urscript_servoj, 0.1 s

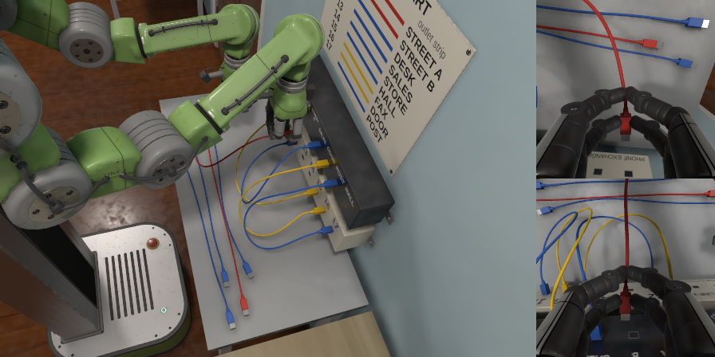R joints -23 4 51 58 119 150 54, 508 -17 237, -1 0 -100, 4 100 0, 0, tips 19 -2 146, 18 7 147, -18 11 146, -18 -12 145. L joints -3 -24 64 56 41 -120 -42, 456 179 129, -1 0 -100, -7 100 0, 0, tips 19 5 147, 18 -5 146, -18 -11 146, -18 12 146. Torso joints 803. Base. Camera 254 -530 925, 23 49 -84, 95 -29 10
servoj([-0.3985, 0.0654, 0.8929, 1.0122, 2.0685, 2.6119, 0.9390]) # right
rq_move(255) # right
set_thumb([0.019, -0.002, 0.146]) # right
set_index([0.018, 0.007, 0.147]) # right
set_middle([-0.018, 0.011, 0.146]) # right
set_ring([-0.018, -0.012, 0.145]) # right
servoj([-0.0505, -0.4142, 1.1212, 0.9843, 0.7156, -2.0967, -0.7388]) # left
rq_move(255) # left
set_thumb([0.019, 0.005, 0.147]) # left
set_index([0.018, -0.005, 0.146]) # left
set_middle([-0.018, -0.011, 0.146]) # left
set_ring([-0.018, 0.012, 0.146]) # left
set_torso([0.803])
set_base([0.000, 0.000, 0.0000])

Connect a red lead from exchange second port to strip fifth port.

servoj([-0.3992, 0.1352, 0.8270, 1.0012, 2.1133, 2.5563, 0.9587]) # right
set_thumb([0.019, 0.029, 0.123]) # right
set_index([0.018, -0.037, 0.112]) # right
set_middle([-0.018, -0.031, 0.114]) # right
set_ring([-0.018, 0.030, 0.115]) # right
servoj([-0.0530, -0.4013, 1.1093, 0.9878, 0.7093, -2.0919, -0.7919]) # left
set_thumb([0.018, -0.028, 0.123]) # left
set_index([0.018, 0.037, 0.112]) # left
set_middle([-0.018, 0.031, 0.115]) # left
set_ring([-0.018, -0.030, 0.115]) # left
set_base([0.000, 0.000, 0.0004])
